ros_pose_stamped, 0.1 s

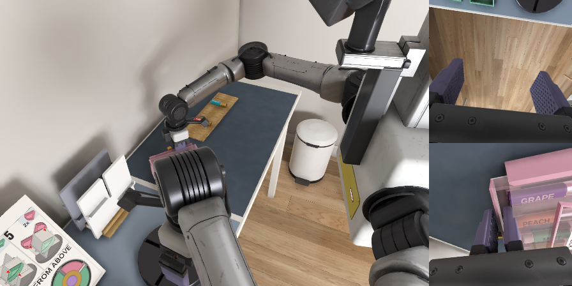R 587 -222 68, -1 1 -100, -58 82 2, 12. L 402 299 364, 2 0 -100, -32 -95 0, 94. Base. Camera 322 538 834, 13 -72 -68, -99 -16 -1
right_pose: {position: {x: 0.5874, y: -0.2215, z: 0.0682}, orientation: {x: 0.304, y: -0.953, z: -0.008, w: 0.003}}
right_gripper: {position: 0.0117}
left_pose: {position: {x: 0.4015, y: 0.2993, z: 0.3643}, orientation: {x: -0.987, y: 0.160, z: -0.009, w: 0.001}}
left_gripper: {position: 0.0940}
base: {forward: 0.0000, left: 0.0000, turn_left: 0.000}

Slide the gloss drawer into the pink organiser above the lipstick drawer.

right_pose: {position: {x: 0.5874, y: -0.2216, z: 0.0697}, orientation: {x: 0.304, y: -0.953, z: -0.009, w: 0.004}}
right_gripper: {position: 0.0102}
left_pose: {position: {x: 0.4014, y: 0.2990, z: 0.3640}, orientation: {x: -0.987, y: 0.160, z: -0.009, w: 0.001}}
